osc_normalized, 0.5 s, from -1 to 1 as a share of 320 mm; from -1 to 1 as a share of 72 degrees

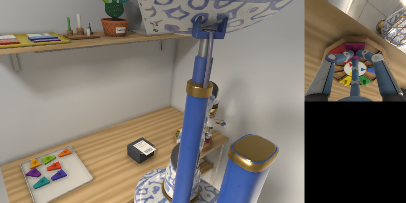R 306 -516 55, 0 0 -100, 1 100 0, 8, tips 0 -13 146, 10 5 146, -10 6 146. Base. Camera -323 517 856, 68 -59 -44, -64 -77 5

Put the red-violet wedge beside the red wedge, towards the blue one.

[0.000, -0.001, -0.027, 0.000, 0.000, 0.000, 1.00, 0.000, 0.000, 0.000, 0.000, 0.000, 0.000, 0.000, 0.000, 0.000, 0.000, 0.000, 0.000]
